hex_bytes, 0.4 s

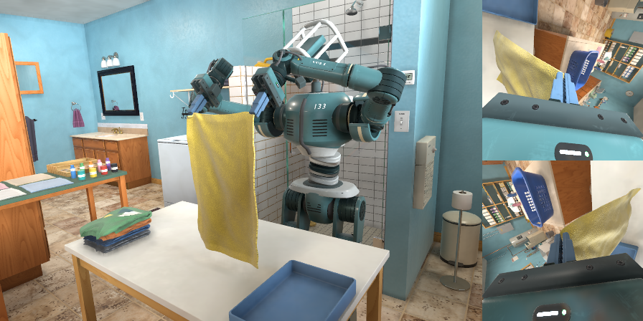R -157 49 1059, -46 66 -60, 41 76 51, 3. L 35 52 903, -46 66 -59, -41 -75 -51, 2. Base. Camera 1382, -1 20 98, 100 5 0

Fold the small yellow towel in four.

85079B9A97D68097F3F117E18699A88428007FBFFF800800800
